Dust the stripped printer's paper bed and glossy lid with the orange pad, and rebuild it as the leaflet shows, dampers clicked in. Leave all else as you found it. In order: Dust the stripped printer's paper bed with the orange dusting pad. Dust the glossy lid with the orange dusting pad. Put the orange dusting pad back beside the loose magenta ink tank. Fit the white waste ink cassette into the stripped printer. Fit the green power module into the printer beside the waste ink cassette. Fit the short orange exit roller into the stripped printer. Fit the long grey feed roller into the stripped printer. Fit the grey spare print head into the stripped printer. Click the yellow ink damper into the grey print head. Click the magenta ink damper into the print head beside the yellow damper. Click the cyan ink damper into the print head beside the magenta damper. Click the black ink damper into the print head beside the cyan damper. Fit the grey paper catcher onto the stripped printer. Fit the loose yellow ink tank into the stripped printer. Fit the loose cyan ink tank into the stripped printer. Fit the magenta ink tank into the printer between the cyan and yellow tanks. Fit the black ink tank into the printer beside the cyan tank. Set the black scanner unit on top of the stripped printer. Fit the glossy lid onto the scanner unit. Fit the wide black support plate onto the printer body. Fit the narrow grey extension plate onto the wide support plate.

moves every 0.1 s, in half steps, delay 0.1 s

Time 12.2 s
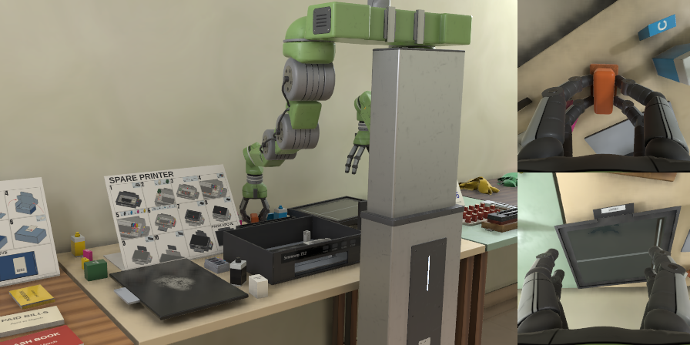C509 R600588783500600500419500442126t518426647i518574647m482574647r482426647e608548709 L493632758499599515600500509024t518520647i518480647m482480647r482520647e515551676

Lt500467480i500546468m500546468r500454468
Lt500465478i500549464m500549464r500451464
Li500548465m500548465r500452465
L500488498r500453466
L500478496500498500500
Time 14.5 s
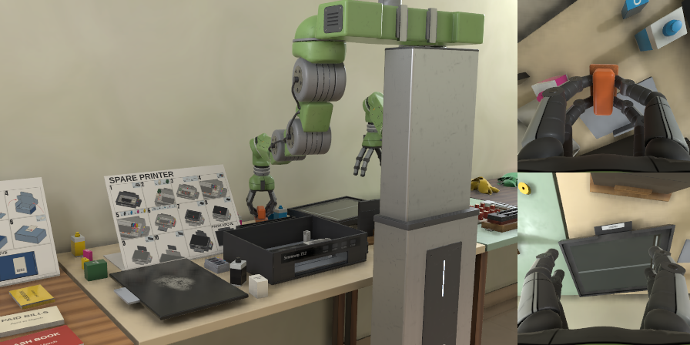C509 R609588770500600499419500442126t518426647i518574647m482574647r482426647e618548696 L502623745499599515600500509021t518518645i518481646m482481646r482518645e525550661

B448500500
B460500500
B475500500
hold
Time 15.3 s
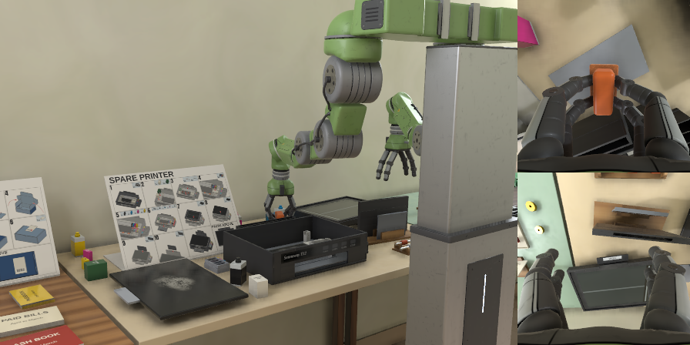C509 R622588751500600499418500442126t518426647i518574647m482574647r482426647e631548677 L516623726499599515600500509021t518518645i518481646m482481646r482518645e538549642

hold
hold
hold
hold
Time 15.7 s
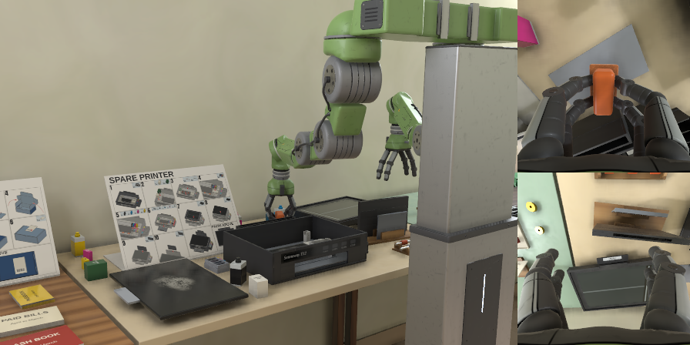C509 R624588749500600500418500442126t518426647i518574647m482574647r482426647e632548676 L517622725499599515600500509021t518518645i518481646m482481646r482518645e539550642

hold
L498488498
L501470494
L503444490
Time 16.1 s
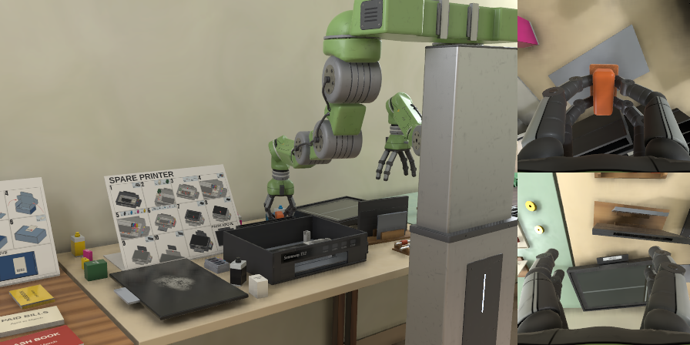C509 R623588750500600500418500442126t518426647i518574647m482574647r482426647e632548677 L516621725499599515600500509021t518518645i518481646m482481646r482518645e539549641

L506426482500496500500
L513424465500490500500
L519436444498486500500
L527460420498480500500
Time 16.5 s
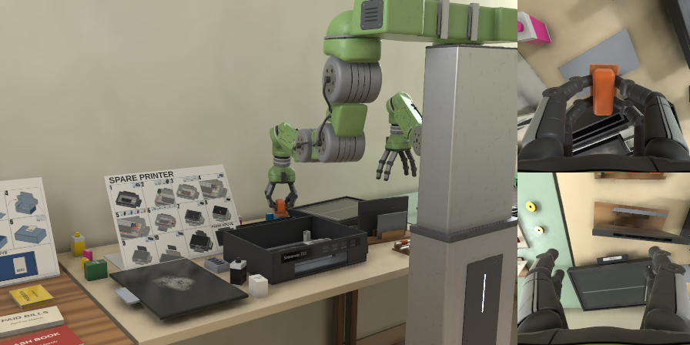C509 R623588750500600500418500442126t518426647i518574647m482574647r482426647e632548677 L518608721498599515599500514021t518518645i518481646m482481646r482518645e541548635

L535480403498476500500
L538496393498472500500
L538498391498472500500
L538500393498472500500e529520406
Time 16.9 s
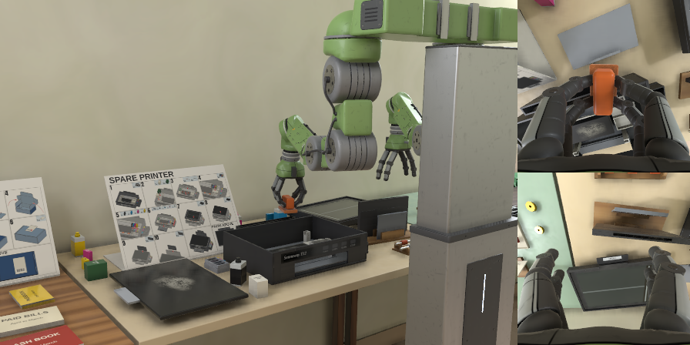C509 R623588750500600500418500442126t518426647i518574647m482574647r482426647e632548677 L524604704495599515596500528021t518518645i518481646m482481646r482518645e546551620

L538502393496472498500e527518406
L538504395496472498500e525518406
L538506397498474500500e525514406
L533520407498476500500e520514413
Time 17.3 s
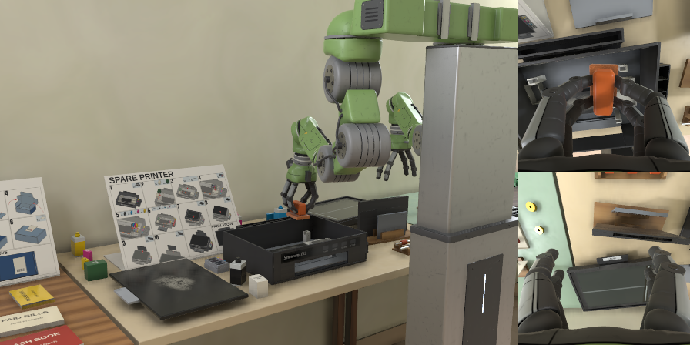C509 R623588750500600500418500442126t518426647i518574647m482574647r482426647e632548677 L532603683493599513589500546021t518518645i518481646m482481646r482518645e552555600

L525534424498480500500e515512429
L516554453498488500500
L508566477
L501564492
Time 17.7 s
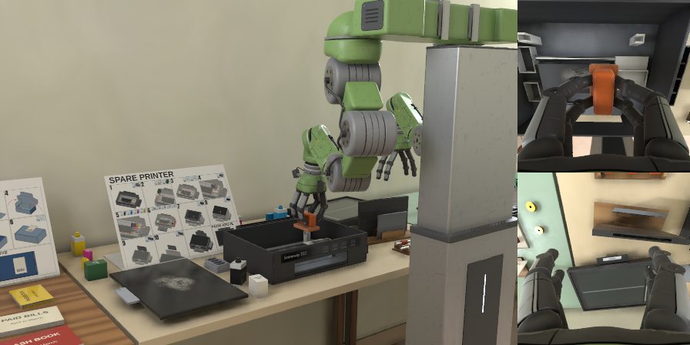C509 R623588750500600500418500442126t518426647i518574647m482574647r482426647e632548677 L537610668491599512582501557021t518518645i518481646m482481646r482518645e555558585

L500554498
L500538498
L500526496
L500514496
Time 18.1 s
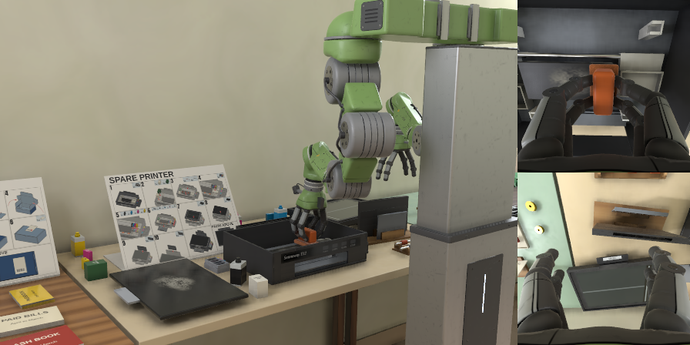C509 R623588750500600500418500442126t518426647i518574647m482574647r482426647e632548677 L537621668491599511582501557021t518518645i518481646m482481646r482518645e555562584

L500508498
hold
hold
L491506489
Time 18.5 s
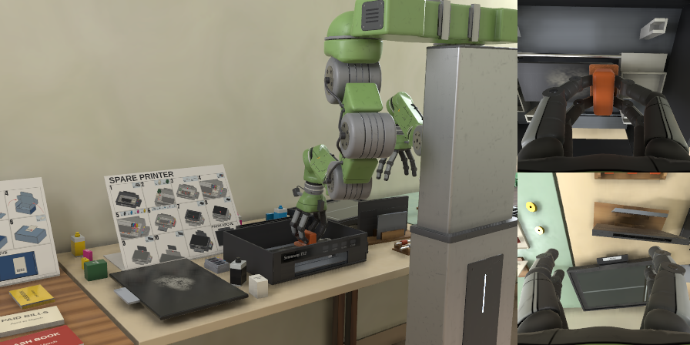C509 R623588750500600500418500442126t518426647i518574647m482574647r482426647e632548677 L537623668491599512582501557021t518518645i518481646m482481645r482518645e555562584

L480506480
L463506468
L452506459
L446506455
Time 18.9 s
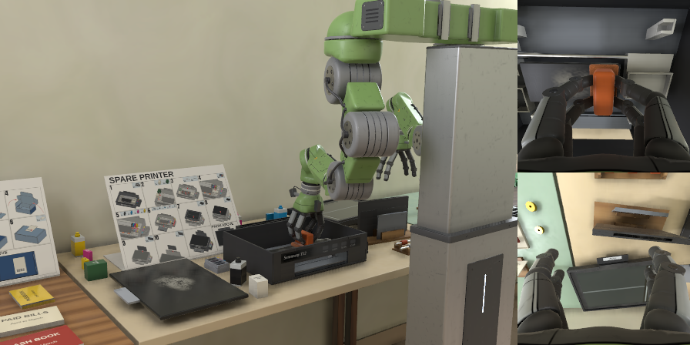C509 R623588750500600500418500442126t518426647i518574647m482574647r482426647e632548677 L532623665491599512582500557021t518518645i518481645m482482645r482518645e556562581

L446506455
L444506457
L446506457
L448506457
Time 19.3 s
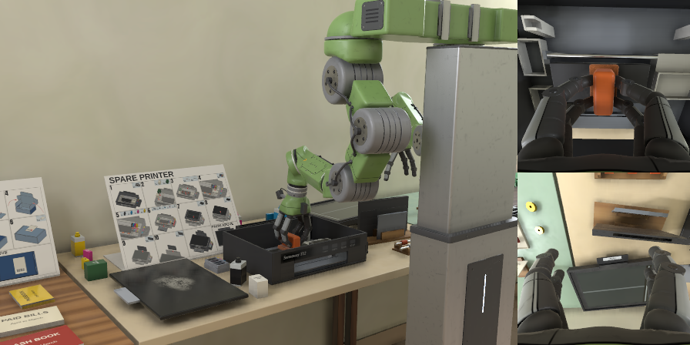C509 R623588750500600500418500442126t518426647i518574647m482574647r482426647e632548677 L521623657491599512582500557021t518518645i518481645m482482645r482518645e558562578

L452504459
L465492469
L480474480
L493452491
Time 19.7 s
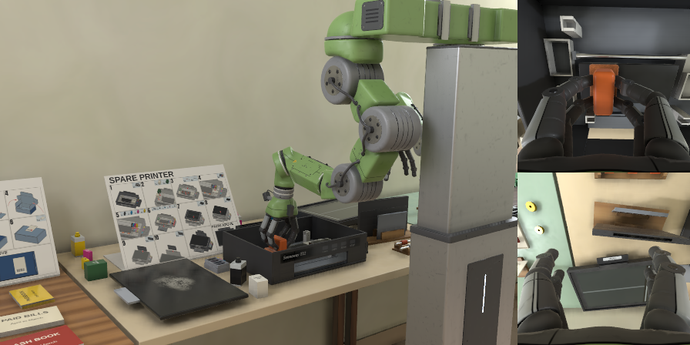C509 R623588750500600500418500442126t518426647i518574647m482574647r482426647e632548677 L513622651491599512582500557021t518518645i518481646m482481645r482518645e559562578

L498442496
L500450498
Re500498500 L500466500i500548464r500453467e495496506
Re500496500 L500482498e497506506
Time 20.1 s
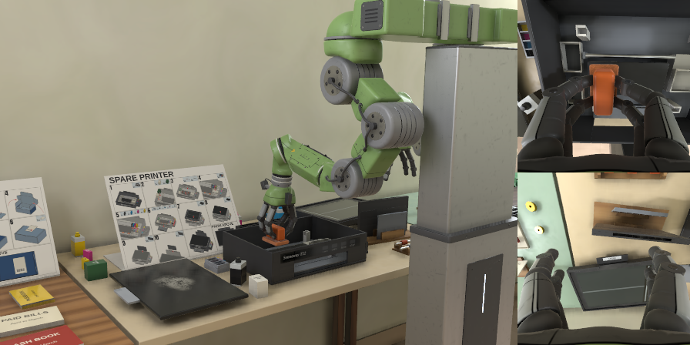C509 R623588750500600500418500442126t518426647i518574647m482574647r482426647e632548677 L512613650491599512582501557021t518518645i518481646m482481645r482518645e559559578

L500488498
hold
hold
hold
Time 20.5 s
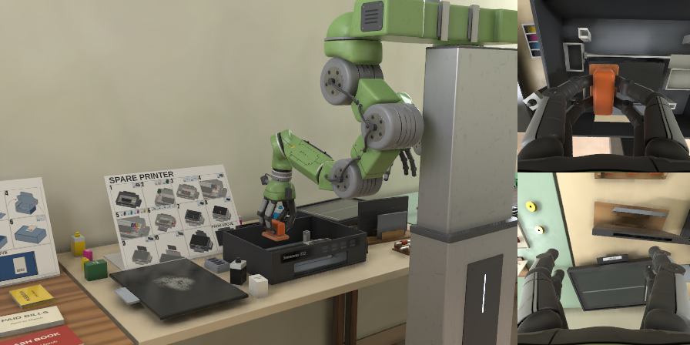C509 R623588750500600500418500442126t518426647i518574647m482574647r482426647e632547677 L512610650491599512582501557021t518518645i518481645m482481645r482518645e559559578

hold
hold
L500500500
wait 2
L502500498
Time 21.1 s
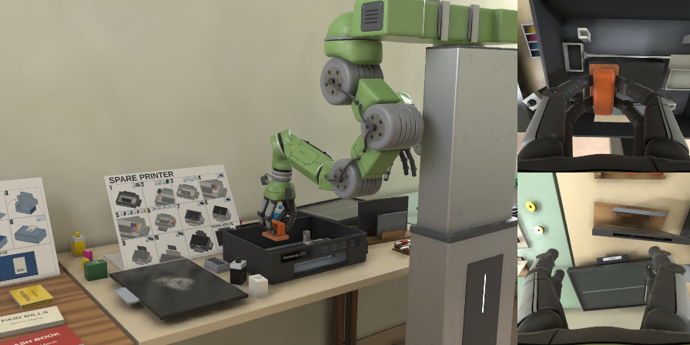C509 R623588750500600500418500442126t518426647i518574647m482574647r482426647e632548677 L512610650491599512582501557021t518518645i518481645m482481645r482518645e559559578

hold
L500498498
L496488502
L489476507502504502500
L476462518503514506500
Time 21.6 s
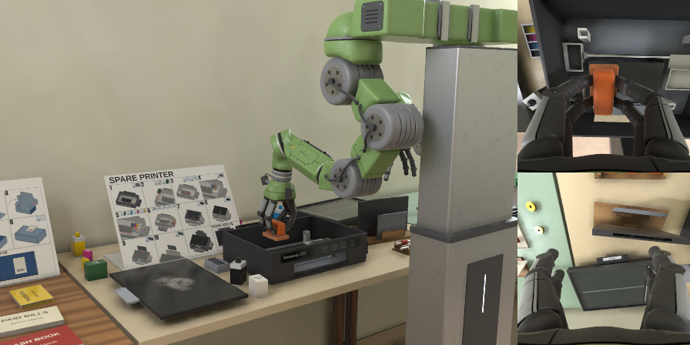C509 R623588750500600500418500442126t518426647i518574647m482574647r482426647e632548677 L512609651491599512582501557021t518518645i518481645m482481645r482518645e558559579

L461450529505522511500
L446440539507528515500
L437432546507532517500
L435430550506534519500
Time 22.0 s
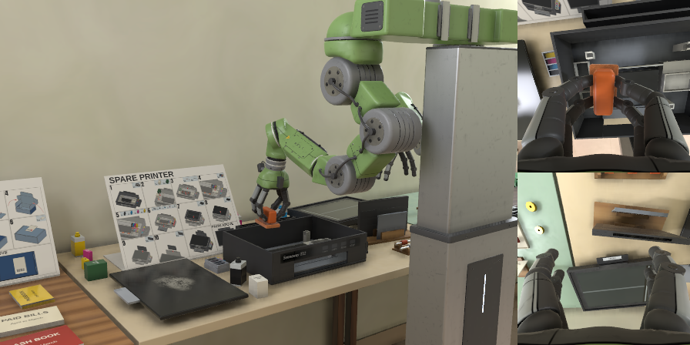C509 R623588750500600500418500442126t518426647i518574647m482574647r482426647e632548677 L505600656486598516589505546021t518518645i518481645m482481645r482518645e555558584

L433430548506534519500
L434436540504534518500
L433446528502536518500
L435458512498536518500
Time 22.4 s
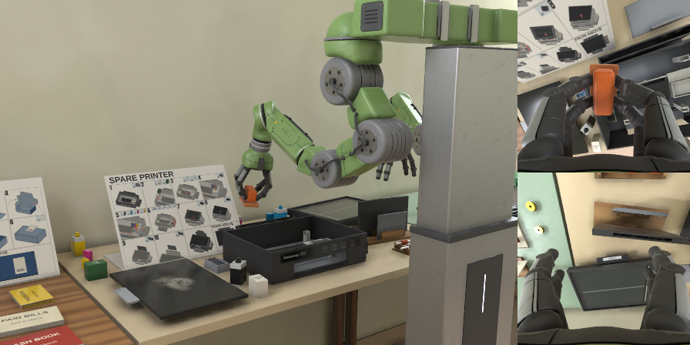C509 R623588750500600500418500442126t518426647i518574647m482574647r482426647e632548677 L489585667479595525597516520021t518518645i518481645m482481645r482518645e545555596

L434472498497536516500
L436490476493536511500
L437504460491534507500
L446518449490530503500
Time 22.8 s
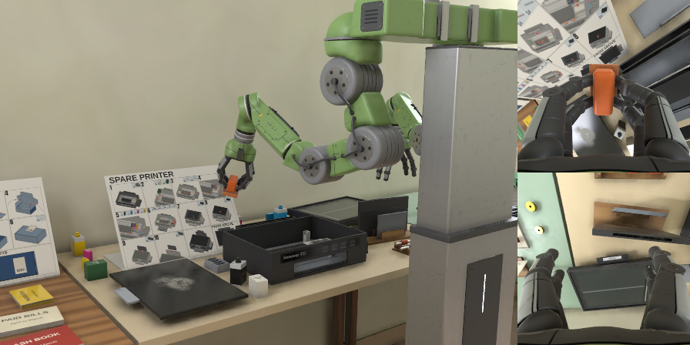C509 R623588750500600500418500442126t518426647i518574647m482574647r482426647e632548677 L476581666477593527597526494021t518518645i518481645m482482645r482518645e539555599

L457522446490524503500
L474520457492516501500
L485514470494510499500
L490512475496508500500
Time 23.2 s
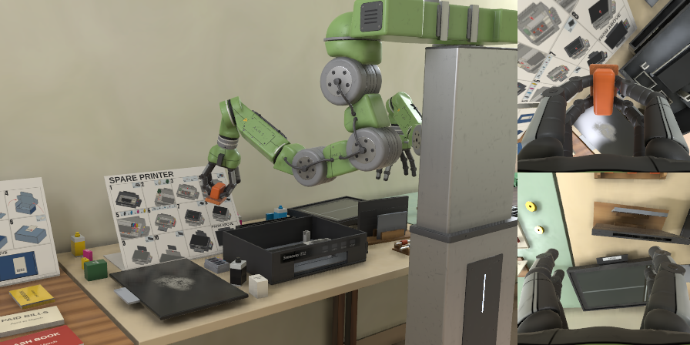C509 R623588750500600500418500442126t518426647i518574647m482574647r482426647e632548677 L468585658480595525594526479021t518518645i518481645m482482645r482518645e537556598

L487516471494508499500
L478526456492514497500
L466536437490522495500
L455546422488528495500
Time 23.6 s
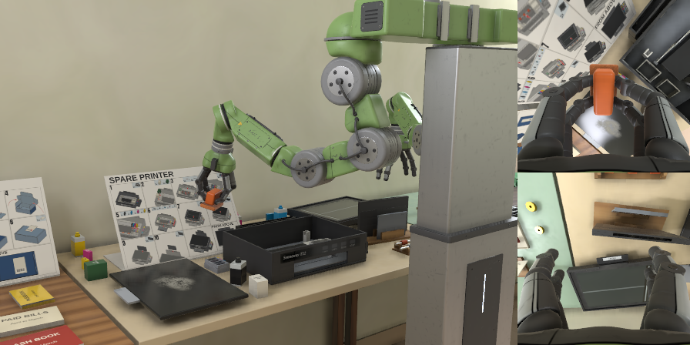C509 R623588750500600500418500442126t518426647i518574647m482574647r482426647e632548677 L465588652482596522593524471021t518518645i518481645m482482645r482518645e535557597

L450552415487534493500
L448552415487536491500
L447548421489536489500
L450544429491536489500
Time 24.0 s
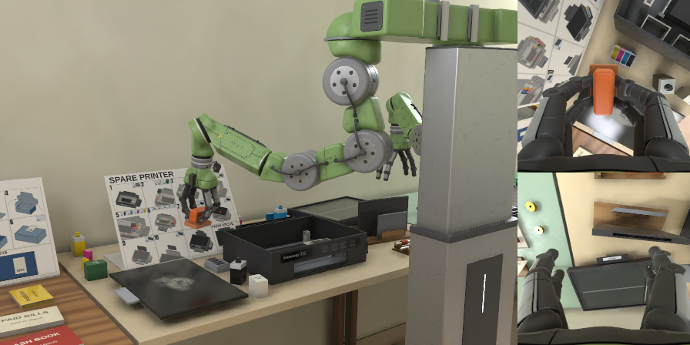C509 R623588750500600500418500442126t518426647i518574647m482574647r482426647e632548677 L455599635492598517585515449021t518518645i518481645m482481645r482518645e528558595

L452540435493538487500
L453540439495536488500
L455542446495534488500
L464550457497528490500
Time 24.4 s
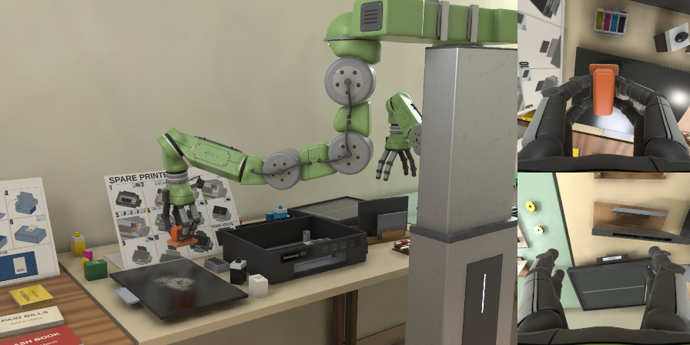C509 R623588750500600500418500442126t518426647i518574647m482574647r482426647e632548677 L444609620507599512567504426021t518518645i518481645m482482645r482518645e512556594

L475556470499520494500
L489560485
L499556494
L504544500500500502500
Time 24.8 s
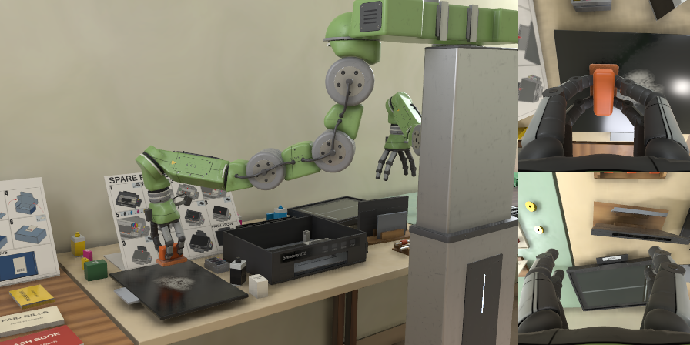C509 R623588750500600500418500442126t518426647i518574647m482574647r482426647e632548677 L439621615514599510558500419021t518518645i518481645m482481645r482518645e506558593

L504530500
L502516500
L502510500
hold
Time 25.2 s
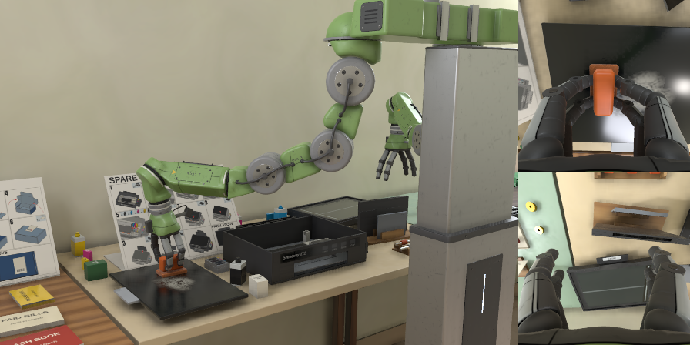C509 R623588750500600500418500442126t518426647i518574647m482574647r482426647e632548677 L439626615513599510558501418021t519518645i518481645m482482645r482518645e506560594

hold
hold
L511510489
L520510478
L532510459t500467481r500453468
